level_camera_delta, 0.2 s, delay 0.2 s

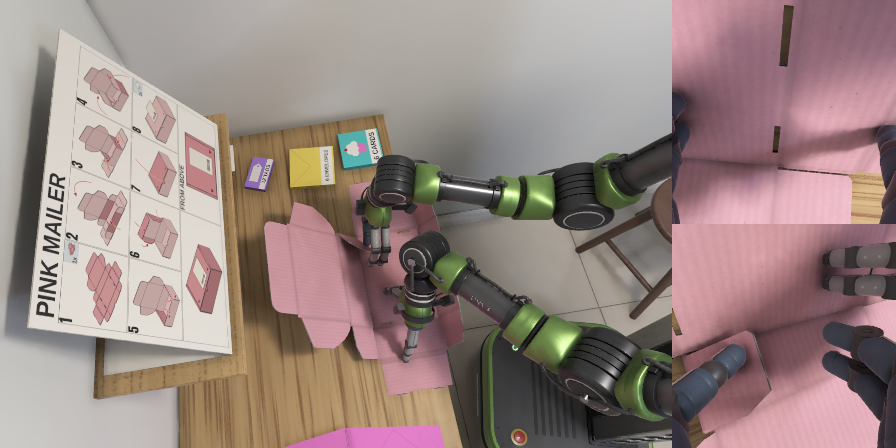R 25 1077 443, -11 86 -49, 24 -46 -86, 53, tips 0 -36 146, 12 35 147, -12 34 147. L 81 1128 292, -22 98 -1, 15 2 -99, 126, tips 0 76 146, 12 -75 146, -12 -74 147. Base. Camera 1966, -5 90 43, 100 5 0

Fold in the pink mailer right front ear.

R505462548503475511501t500500500i500501500m500500500 L500509498500500500492t500497502i500506503m500500500 B500500500
